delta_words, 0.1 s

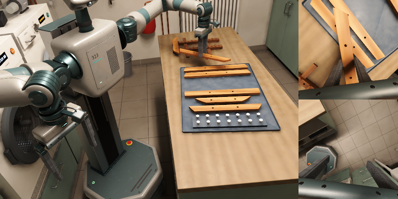R -289 548 463, 0 100 0, -56 0 -83, 128. L 241 696 1320, -4 100 -5, -61 -6 -79, 39. Base. Camera 791, -7 60 79, 99 12 0

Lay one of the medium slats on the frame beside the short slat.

R right 0 tipaway 0 L left 17 away 52 tipnear 1 cw 12 tipleft 1 close 14 B500500500
